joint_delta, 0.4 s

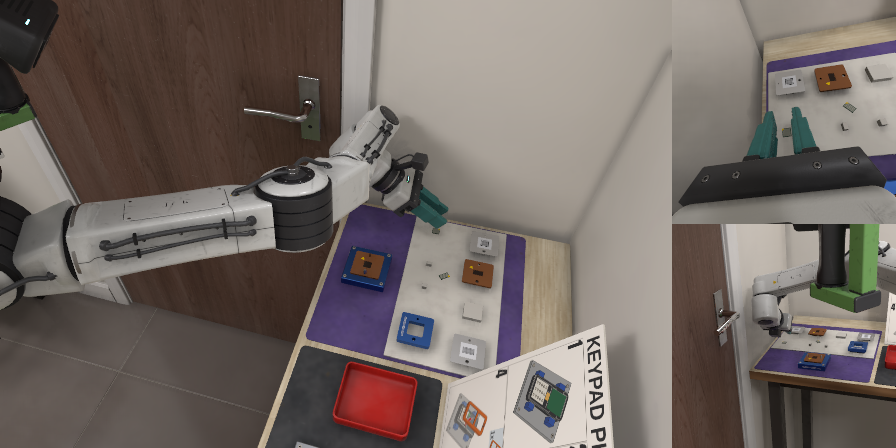R joints 29 88 -109 64 -139 77 102, 1029 -118 56, 50 -63 -60, -78 -63 1, 23. Torso joints 361. Base. Camera 423 -547 829, 41 52 -75, 79 -62 0

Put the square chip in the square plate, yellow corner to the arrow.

R493485495484488487505500 B500500500
